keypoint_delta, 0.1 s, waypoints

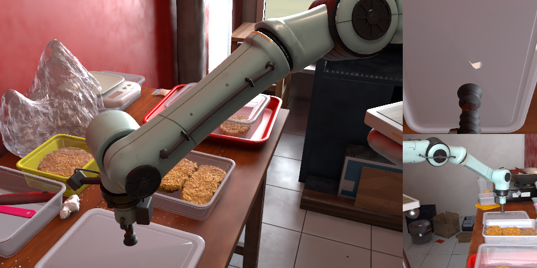R -123 493 485, 0 100 0, 13 0 99, 0. Camera 534, 0 50 87, 100 0 0

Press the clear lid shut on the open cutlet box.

R501527498499500500500500500
